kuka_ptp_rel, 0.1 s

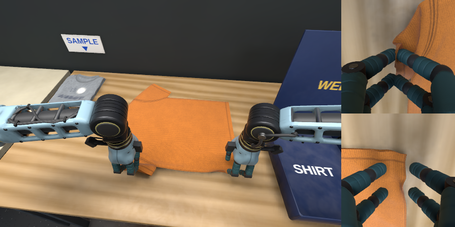R joints 108 49 -126 123 -92 65 71, 381 -175 852, 0 0 -100, -100 -1 0, 27, tips 19 -21 131, 19 21 131, -19 21 131, -19 -22 131. L joints 74 54 -84 134 79 -91 -101, 333 150 891, 0 0 -100, 100 1 0, 0, tips 19 5 130, 19 -8 132, -19 -9 131, -19 0 128. Torso joints 670. Base. Head 6 49. Camera 131 8 1367, 65 7 -75, 10 -100 0

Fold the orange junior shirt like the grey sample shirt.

R: PTP_REL {A1 -0.23, A2 -0.14, A3 -0.04, A4 0.11, A5 -0.29, A6 -0.14, A7 0.35}
R: GRIP(26.9)
L: GRIP(0.3)
